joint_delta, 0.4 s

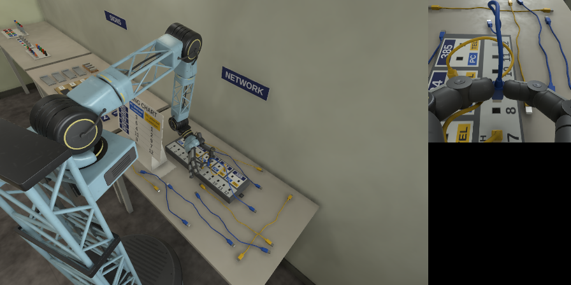R joints 12 75 11 105 102 -73 92, 509 -245 122, -34 -82 -46, -92 38 0, 8, tips 0 -18 157, 30 95 176, 0 13 159, -30 105 172. Torso joints 772. Base. Camera -250 -558 1050, 68 26 -69, 41 -91 6

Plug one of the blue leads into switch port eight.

R495535494473491509507492t500515492m500476485r500501499 B500500500
